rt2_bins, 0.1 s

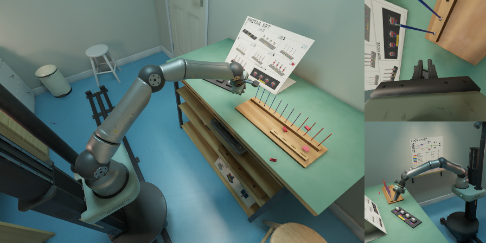R 833 60 60, 56 14 -82, -71 -43 -56, 12. Base. Camera 224 -435 697, 26 58 -77, 87 -49 -8

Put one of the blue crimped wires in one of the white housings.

0 128 124 128 119 124 139 226 128 128 128
